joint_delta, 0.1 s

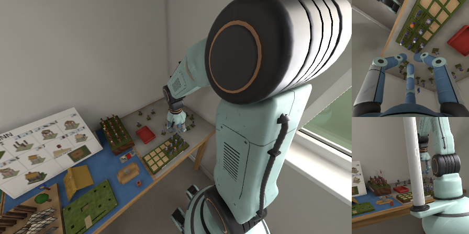R joints 16 3 124 -3 43 -16, 336 -117 182, -1 -8 -100, 100 6 -1, 19, tips 0 -18 146, 15 9 146, -15 9 146. Torso joints 268. Base. Head -41 46. Camera 33 158 698, 53 -46 -72, -65 -76 0

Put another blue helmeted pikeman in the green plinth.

R500500500500500500499t500500500i500499500m500500500 B511468500
